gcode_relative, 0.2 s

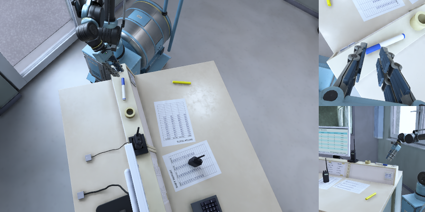R 523 274 962, -3 59 -81, 100 6 1, 29. Camera 1008 709 1983, -40 -12 -91, -53 84 12

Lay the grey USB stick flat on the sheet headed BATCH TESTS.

G91 G1 X-23.7 Y-30.3 Z-1.6 A-0.4 B0.3 C5.0 S29.2
